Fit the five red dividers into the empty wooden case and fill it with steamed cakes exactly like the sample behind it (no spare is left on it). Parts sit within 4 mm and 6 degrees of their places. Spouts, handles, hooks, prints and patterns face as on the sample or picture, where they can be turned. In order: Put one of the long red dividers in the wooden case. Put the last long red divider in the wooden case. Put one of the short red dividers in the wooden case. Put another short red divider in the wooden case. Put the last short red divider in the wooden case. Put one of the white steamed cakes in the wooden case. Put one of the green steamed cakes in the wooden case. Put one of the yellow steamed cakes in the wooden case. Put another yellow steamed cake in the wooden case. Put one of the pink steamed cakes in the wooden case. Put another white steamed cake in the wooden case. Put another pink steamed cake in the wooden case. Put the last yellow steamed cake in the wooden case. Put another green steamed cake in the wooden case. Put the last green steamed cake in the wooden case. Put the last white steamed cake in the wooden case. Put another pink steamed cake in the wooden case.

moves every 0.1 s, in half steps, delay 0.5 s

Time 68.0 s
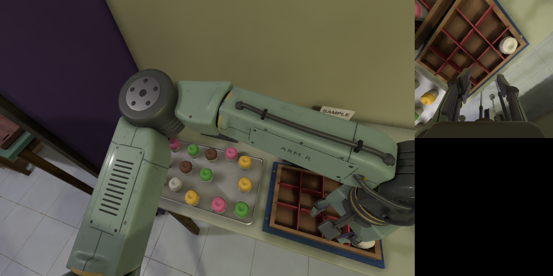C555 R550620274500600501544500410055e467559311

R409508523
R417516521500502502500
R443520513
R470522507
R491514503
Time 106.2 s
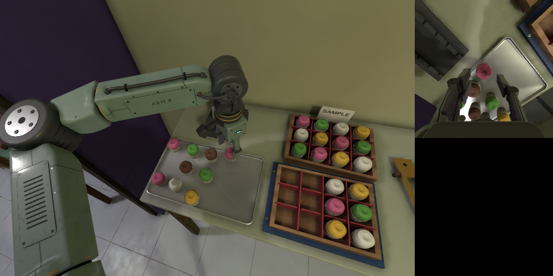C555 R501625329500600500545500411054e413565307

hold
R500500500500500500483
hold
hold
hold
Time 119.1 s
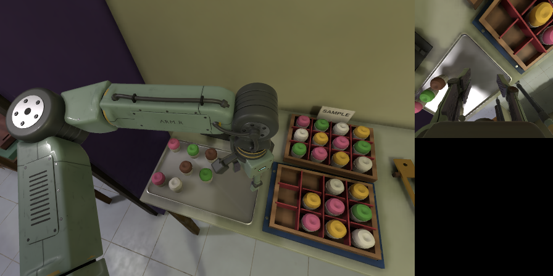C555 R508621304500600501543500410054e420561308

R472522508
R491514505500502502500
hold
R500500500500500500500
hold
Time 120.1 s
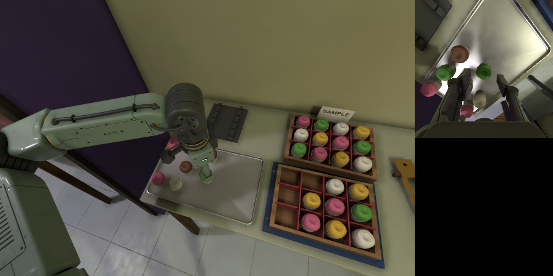C555 R481625312500600500541500409054e393568295

R500524500
R500508500
hold
R500498500500500500483
hold
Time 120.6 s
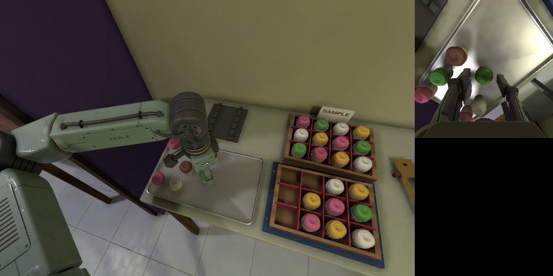C555 R481631312500600500541500409054e393571296

R500500500
hold
hold
hold
hold
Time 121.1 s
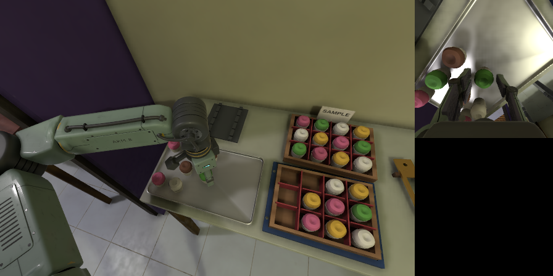C555 R482633312500600500541500409049e393573296

hold
R500488500
R500470500e501480496
R500442500e503468494
R508424499e511460498
R539430496e537458518
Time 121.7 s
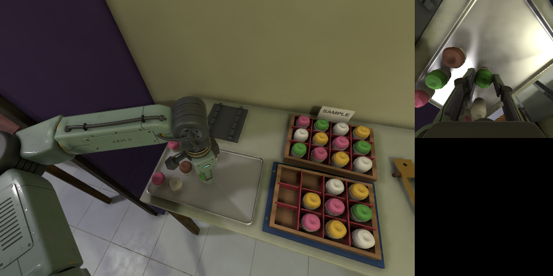C555 R482633312500600500541500409037e393573296

R576450493500498500500e568462540
R599472490e589470551
R603490489500498500500e595478549
R603498489e598484543
R605500489500498498500e601486537
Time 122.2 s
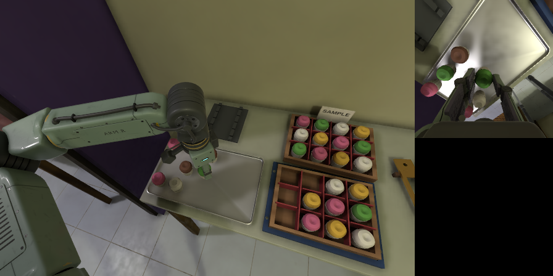C555 R482623312500600500541500409037e393567295

R605500491e600490531
R603500491500498498500e601494525
R605500489500498500500e604496520
R605502489500496500500e603498513
R605502489e602502507
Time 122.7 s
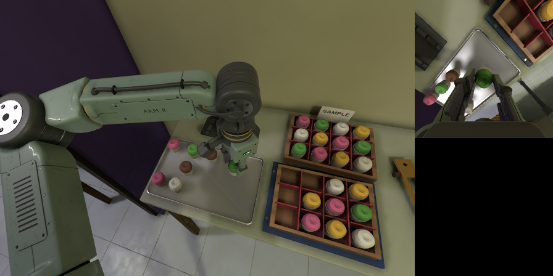C555 R506615309499600500542500409037e417559306

R601508491e597504500
R591520491
R574536494500498498500
R541554499
R514562500
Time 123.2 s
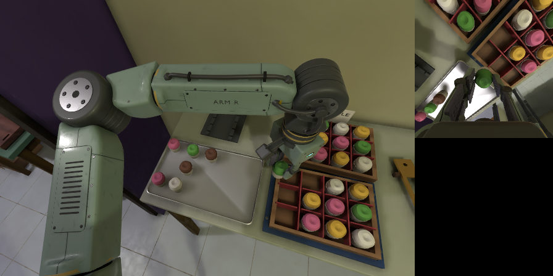C555 R535615306499600500544500410037e445557312

R500554500e499520506
R498538500
R498522502
R500512502
hold
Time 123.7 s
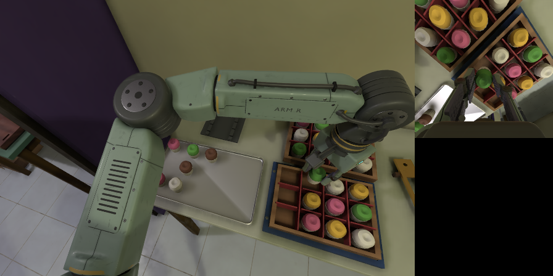C555 R556623304499600499546500411037e466562312

R500500500
hold
hold
R500500500500500500511
hold
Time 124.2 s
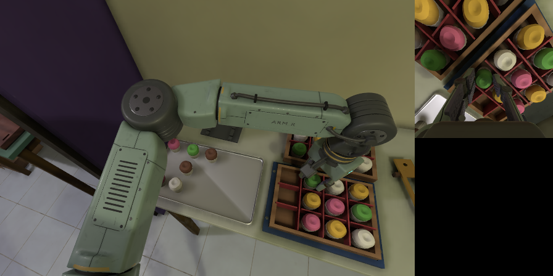C555 R556632304500600500546500411037e466566313

hold
hold
hold
hold
hold
hold
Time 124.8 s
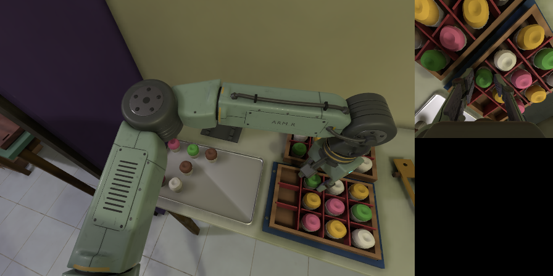C555 R556632304500600500546500411046e466566313

R500486500
R496470501
R476452508
R451446516500500500506
R423460525e421476501
R403478532500500500500e403484500
R394494537e395494496
R394500537e396498491
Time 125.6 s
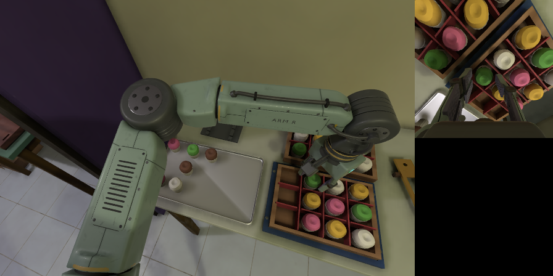C555 R556629304500600500546500411048e466565313

R397500535e399502485
R397500535e402508481
R392500537e403508475
R395500535e406504468
R395502535e411510465
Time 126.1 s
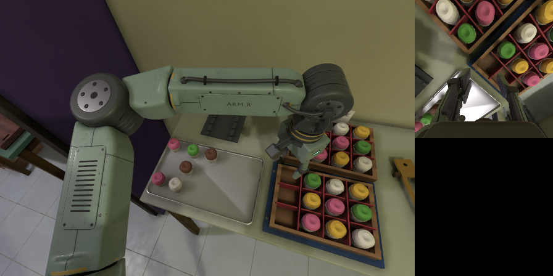C555 R535621311500600500546500411054e444560313

R394500537e417512462
R396500537e422510458
R396502537e426510455
R401508534e434514456
R414514530e447516463
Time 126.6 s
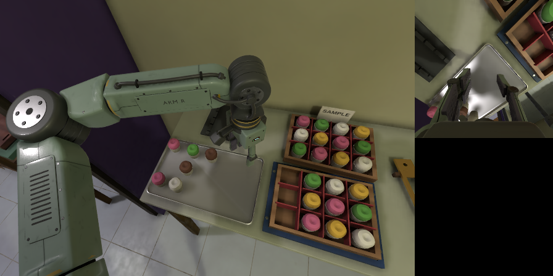C555 R507620321500600500545500411054e417562308

R440520520e464514474
R466522510
R487514504
hold
hold
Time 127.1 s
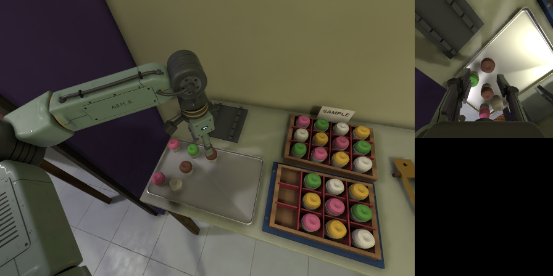C555 R479621331500600500545500411054e396565296

R502516500
R502532500
R502540500
R502536500
R502522500
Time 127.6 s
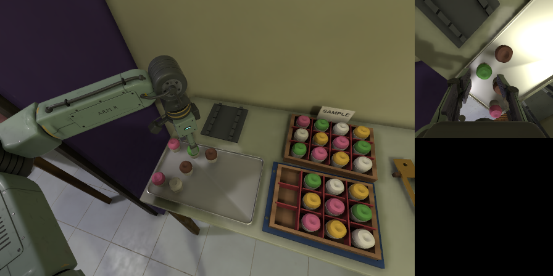C555 R470625334500600500545500411054e390568292

hold
R500500500
R500500500500500500483
hold
hold
